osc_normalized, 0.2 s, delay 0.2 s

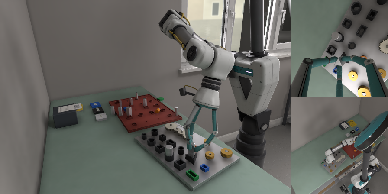R 502 216 911, 34 9 -94, -90 -25 -35, 11, tips 0 -11 199, 10 6 199, -11 6 199. Base. Camera 806 703 1301, -28 -90 -34, -95 31 -5

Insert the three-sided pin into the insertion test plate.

[0.002, 0.007, -0.026, 0.000, 0.000, 0.000, 1.00, 0.000, 0.000, 0.000, 0.000, 0.000, 0.000, 0.000, 0.000, 0.000, 0.000, 0.000, 0.000]
